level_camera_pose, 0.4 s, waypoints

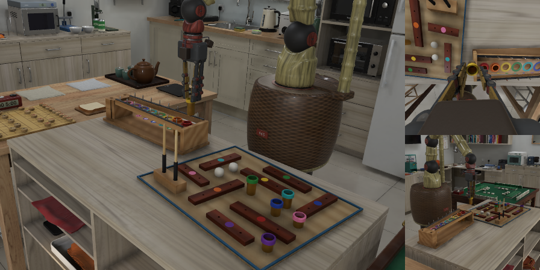R -22 381 1288, 0 100 0, -76 0 65, 33. Base. Camera 607, 2 38 92, 100 -5 0
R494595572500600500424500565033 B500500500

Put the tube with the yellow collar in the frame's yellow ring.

R474600602499600501424499565000
